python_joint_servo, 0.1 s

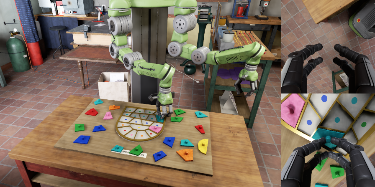R joints -28 -13 83 32 134 128 -31, 469 10 40, 0 0 -100, -97 -24 0, 7, tips 18 -11 146, 18 13 146, -18 6 143, -18 -5 143. L joints 43 -12 85 41 63 -151 59, 393 492 106, 0 -1 -100, -77 -64 0, 26, tips 18 21 147, 18 -21 147, -18 -21 147, -18 21 147. Torso joints 743. Base. Camera 1410 -205 716, -87 8 -49, 10 99 -1
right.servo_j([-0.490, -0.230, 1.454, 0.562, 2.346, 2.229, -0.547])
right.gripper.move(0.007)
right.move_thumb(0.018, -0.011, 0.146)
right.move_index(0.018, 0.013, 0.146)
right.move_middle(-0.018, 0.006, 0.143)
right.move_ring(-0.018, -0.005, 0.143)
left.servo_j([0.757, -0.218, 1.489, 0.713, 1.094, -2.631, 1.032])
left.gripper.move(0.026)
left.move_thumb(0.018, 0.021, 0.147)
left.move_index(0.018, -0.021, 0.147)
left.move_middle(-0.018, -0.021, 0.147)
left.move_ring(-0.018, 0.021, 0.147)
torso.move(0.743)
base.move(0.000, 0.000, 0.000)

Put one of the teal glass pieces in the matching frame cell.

right.servo_j([-0.490, -0.230, 1.455, 0.562, 2.346, 2.231, -0.548])
right.gripper.move(0.009)
right.move_thumb(0.018, -0.012, 0.146)
right.move_index(0.018, 0.014, 0.146)
right.move_middle(-0.018, 0.007, 0.143)
right.move_ring(-0.018, -0.007, 0.143)
left.servo_j([0.757, -0.217, 1.488, 0.712, 1.094, -2.631, 1.032])
